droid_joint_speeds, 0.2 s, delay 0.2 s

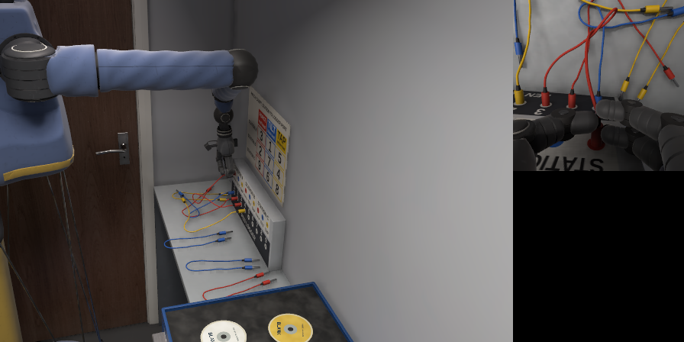R joints 90 12 -117 88 -63 -4 86, 785 35 162, 8 -2 -100, 17 99 -1, 0, tips 0 -12 158, 15 6 159, -15 14 160. Torso joints 946. Base. Camera -64 -1661 1144, 45 77 -45, 88 -48 6

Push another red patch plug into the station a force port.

[0.00, 0.00, 0.00, 0.00, 0.00, 0.00, 0.00, 0.89, 0.000, -0.039, 0.007, 0.000, 0.052, 0.005, 0.000, 0.026, 0.004, 0.000, 0.000, 0.000, 0.00]
